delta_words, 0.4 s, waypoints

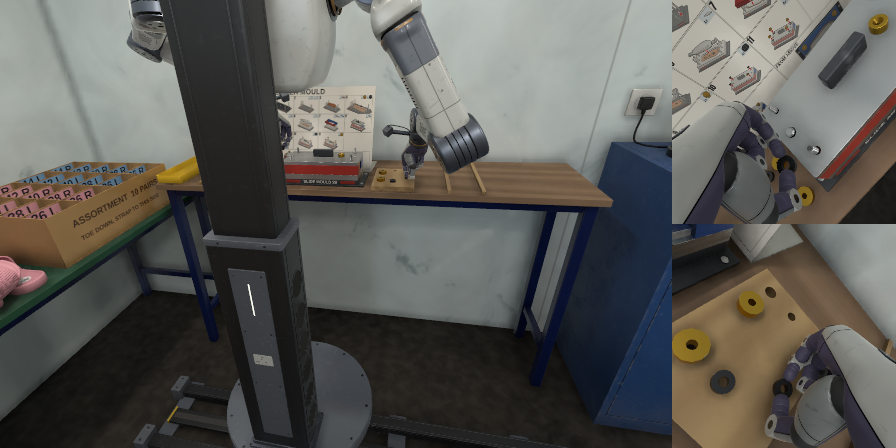R 225 401 1098, 1 99 -13, -5 13 99, 6, tips 18 31 107, 18 62 106, 6 44 74, -10 40 66, -21 39 59. L -199 294 1155, -7 99 -12, -48 -14 -87, 6, tips 18 -32 107, 18 -61 107, 6 -45 63, -10 -43 56, -22 -41 51. Base. Camera 1234, -2 45 89, 100 5 0

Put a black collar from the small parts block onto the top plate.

R down 3 near 3 tipnear 1 ccw 1 close 1t500502498i500500500m500500497r500500496l501500497 L right 0 tipaway 0 close 6t500495498i501504498m500500501r500500500l501501501 B500500500
